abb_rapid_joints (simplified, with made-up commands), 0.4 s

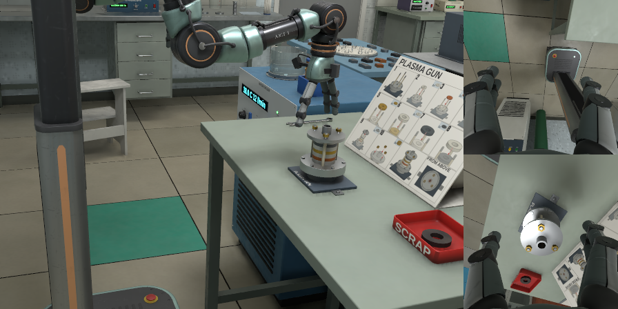R joints 13 7 92 7 -106 -30, 486 -276 163, 0 0 -100, 86 51 0, 126, tips 0 -75 145, 12 74 146, -12 74 146. L joints -23 31 139 30 -110 114, 276 291 225, 0 0 -100, 0 -100 0, 126, tips 0 75 145, 12 -74 147, -12 -74 147. Torso joints 945. Base. Camera -148 -1393 554, 32 87 -37, 94 -33 4
T_ROB_R: MoveAbsJ [13.3,6.8,92.4,7.0,-105.7,-30.2], v10, fine, tool0;
T_ROB_R: g_MoveTo 126.1;
T_ROB_R: Set_thumb [0.0,-75.1,145.3];
T_ROB_R: Set_index [11.5,73.6,146.4];
T_ROB_R: Set_middle [-11.5,74.3,146.5];
T_ROB_L: MoveAbsJ [-23.1,30.6,138.5,29.9,-109.6,113.8], v10, fine, tool0;
T_ROB_L: g_MoveTo 126.1;
T_ROB_L: Set_thumb [0.0,75.1,145.5];
T_ROB_L: Set_index [11.5,-74.1,146.5];
T_ROB_L: Set_middle [-11.5,-74.1,146.5];
Set_torso [945.0];
Set_base [0.0,0.0,0.0];

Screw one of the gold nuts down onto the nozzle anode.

T_ROB_R: MoveAbsJ [11.9,7.1,94.3,7.4,-106.3,-55.7], v30, fine, tool0;
T_ROB_R: Set_thumb [0.0,-75.5,145.3];
T_ROB_R: Set_index [11.5,73.8,146.8];
T_ROB_R: Set_middle [-11.5,73.7,146.5];
Set_base [0.0,0.1,0.0];
